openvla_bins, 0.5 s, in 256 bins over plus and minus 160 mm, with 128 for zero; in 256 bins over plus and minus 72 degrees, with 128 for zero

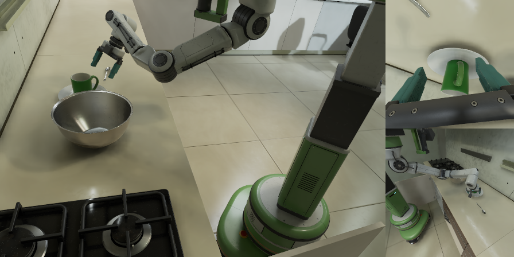R -410 -267 1264, -52 83 20, 81 56 -18, 94. Camera 1083, 10 -80 -60

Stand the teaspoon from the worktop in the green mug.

122 110 156 180 120 95 255
